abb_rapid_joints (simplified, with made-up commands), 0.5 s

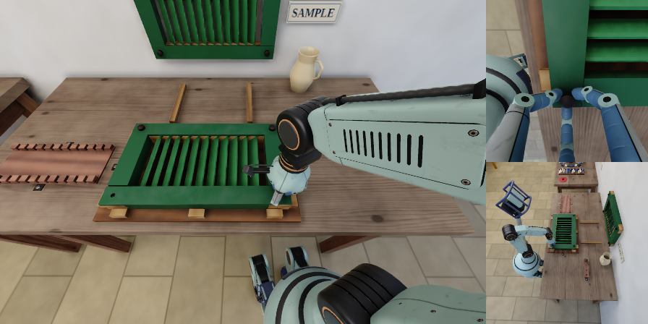R joints -15 -20 138 -5 51 59, 227 55 66, 1 -1 -100, 75 -66 2, 18, tips 0 -16 145, 15 8 146, -15 8 145. Torso joints 194. Base. Head -11 56. Camera 46 196 518, 55 -11 -83, -19 -98 0
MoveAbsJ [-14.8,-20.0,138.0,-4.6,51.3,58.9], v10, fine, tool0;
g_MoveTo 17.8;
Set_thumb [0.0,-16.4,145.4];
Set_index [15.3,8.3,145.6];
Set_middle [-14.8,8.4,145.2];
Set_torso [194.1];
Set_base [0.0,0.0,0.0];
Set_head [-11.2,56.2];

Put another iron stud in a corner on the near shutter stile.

MoveAbsJ [-14.7,-19.8,138.3,-4.6,50.8,58.8], v10, fine, tool0;
g_MoveTo 23.0;
Set_thumb [0.0,-18.3,145.7];
Set_index [17.2,8.6,145.8];
Set_middle [-16.4,9.0,145.4];
Set_base [0.1,0.0,0.0];
